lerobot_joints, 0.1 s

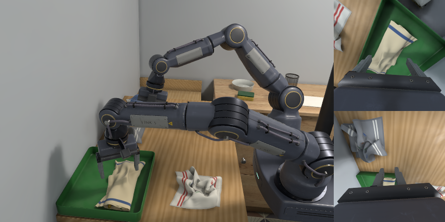R joints -13 47 4 66 -18 61 -71, 614 -65 124, 16 16 -97, -98 -5 -17, 30. L joints 10 57 23 45 -32 81 -55, 653 233 93, 2 -13 -99, 89 45 -4, 100. Torso joints 485. Base. Camera 418 987 706, 10 -88 -46, -99 -13 2
{"right_j1.pos": -13.2, "right_j2.pos": 47.3, "right_j3.pos": 4.4, "right_j4.pos": 66.4, "right_j5.pos": -18.1, "right_j6.pos": 61.2, "right_j7.pos": -71.3, "right_grip.pos": 27, "left_j1.pos": 10.0, "left_j2.pos": 57.1, "left_j3.pos": 22.9, "left_j4.pos": 44.9, "left_j5.pos": -32.2, "left_j6.pos": 81.1, "left_j7.pos": -54.8, "left_grip.pos": 91, "t1.pos": 485.0, "forward.pos": 0.0, "left.pos": 0.0, "turn_left.pos": 0.0}

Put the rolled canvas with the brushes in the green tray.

{"right_j1.pos": -10.1, "right_j2.pos": 45.7, "right_j3.pos": 3.1, "right_j4.pos": 66.5, "right_j5.pos": -20.2, "right_j6.pos": 63.9, "right_j7.pos": -75.8, "right_grip.pos": 27, "left_j1.pos": 8.5, "left_j2.pos": 57.3, "left_j3.pos": 20.9, "left_j4.pos": 44.9, "left_j5.pos": -31.6, "left_j6.pos": 80.5, "left_j7.pos": -45.6, "left_grip.pos": 91, "t1.pos": 485.0, "forward.pos": 0.0, "left.pos": -0.2, "turn_left.pos": 0.0}
